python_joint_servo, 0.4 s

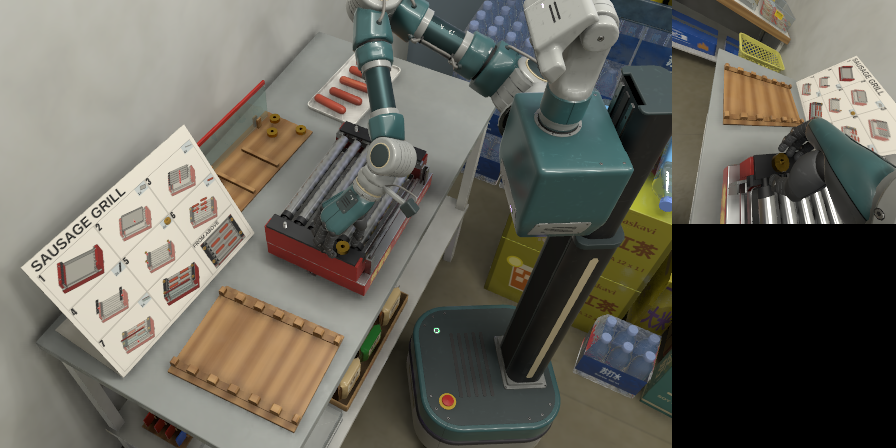R joints 115 25 -119 130 -125 58 -86, 425 49 129, 0 -1 -100, 91 42 0, 36, tips 15 22 124, 21 72 126, 4 72 125, -13 73 122, -28 75 109. Torso joints 623. Base. Camera 479 815 1196, -3 -61 -79, -100 4 1
arm.servo_j([2.015, 0.432, -2.070, 2.267, -2.176, 1.019, -1.503])
arm.gripper.move(0.036)
arm.move_thumb(0.015, 0.022, 0.124)
arm.move_index(0.021, 0.072, 0.126)
arm.move_middle(0.004, 0.072, 0.125)
arm.move_ring(-0.013, 0.073, 0.122)
arm.move_little(-0.028, 0.075, 0.109)
torso.move(0.623)
base.move(0.000, 0.000, 0.000)

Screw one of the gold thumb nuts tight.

arm.servo_j([2.042, 0.508, -2.128, 2.239, -2.145, 0.747, -1.855])
arm.gripper.move(0.007)
arm.move_thumb(0.015, 0.027, 0.125)
arm.move_index(0.021, 0.065, 0.126)
arm.move_middle(0.004, 0.060, 0.125)
arm.move_ring(-0.013, 0.061, 0.121)
arm.move_little(-0.028, 0.063, 0.109)
